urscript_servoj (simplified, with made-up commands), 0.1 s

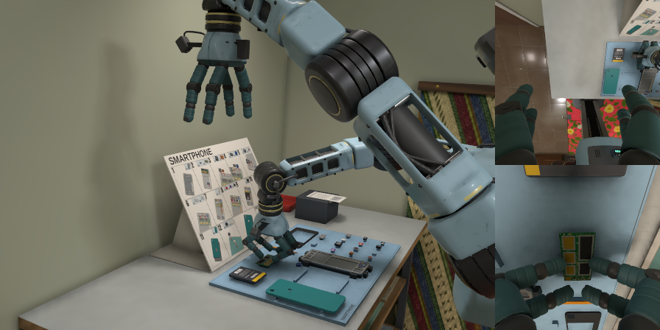R joints 96 26 -111 72 -86 81 -135, 564 -187 14, 1 -17 -99, 100 0 1, 24, tips 19 -20 109, 19 20 110, -19 12 106, -19 -12 106. L joints 138 6 -126 35 -40 114 -66, 522 153 410, 0 0 -100, 0 -100 0, 112, tips 19 66 131, 19 -66 131, -19 -66 131, -19 66 131. Torso joints 602. Base. Camera 80 869 497, 46 -86 -21, -88 -48 5
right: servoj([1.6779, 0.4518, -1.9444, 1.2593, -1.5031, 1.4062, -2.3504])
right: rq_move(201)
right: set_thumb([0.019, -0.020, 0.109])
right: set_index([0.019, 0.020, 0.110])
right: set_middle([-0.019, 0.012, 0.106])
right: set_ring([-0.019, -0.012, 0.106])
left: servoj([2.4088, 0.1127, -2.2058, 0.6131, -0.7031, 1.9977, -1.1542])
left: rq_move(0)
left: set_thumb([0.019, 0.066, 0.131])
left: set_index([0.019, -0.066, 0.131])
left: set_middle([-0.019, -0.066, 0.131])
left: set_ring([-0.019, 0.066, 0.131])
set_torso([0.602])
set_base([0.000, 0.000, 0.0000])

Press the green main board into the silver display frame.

right: servoj([1.6807, 0.4538, -1.9436, 1.2620, -1.5023, 1.4093, -2.3501])
right: rq_move(235)
right: set_thumb([0.019, -0.015, 0.107])
right: set_index([0.019, 0.011, 0.105])
set_base([0.000, 0.000, 0.0001])
